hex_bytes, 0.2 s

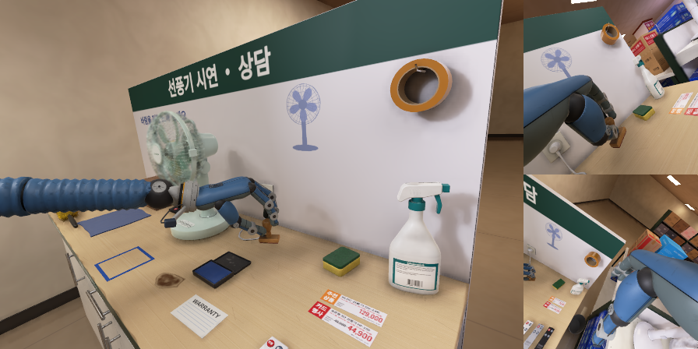R 218 -272 267, 0 100 0, 69 0 73, 154, tips 26 -17 196, 37 167 199, 7 168 200, -22 168 194. L -18 321 696, 59 80 16, -77 61 -19, 20, tips 27 -51 198, 37 -96 200, 7 -98 200, -22 -92 194. Camera 452, -2 24 97, 100 9 0

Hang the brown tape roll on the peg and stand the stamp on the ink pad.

7F28098058008008020008008008008008008008008008008008008008269C369A800914939F69800800800800800800800800800800800800
